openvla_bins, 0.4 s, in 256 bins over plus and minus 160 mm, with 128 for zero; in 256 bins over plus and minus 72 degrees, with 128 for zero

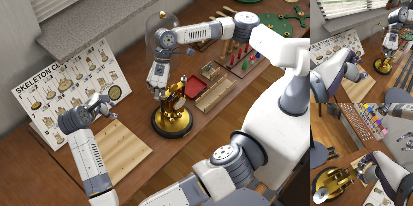R 29 -37 1341, 2 59 81, -27 78 -56, 18, tips 15 31 124, 24 64 125, 6 64 125, -10 40 63, -21 39 57. L -143 24 1170, 56 32 76, 34 76 -56, 21, tips 16 -22 124, 15 -72 126, 6 -43 74, -10 -40 66, -22 -39 59. Base. Camera 1322, -2 -59 -81

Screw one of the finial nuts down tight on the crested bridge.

128 129 128 129 162 175 7 128 131 127 128 127 128 128 127 127 128 128 126 128 128 126 128 128 128 128 128 128 56 128 128 128 128 128 128 128 128 128 128 128 128 128 128 128 128 128 128
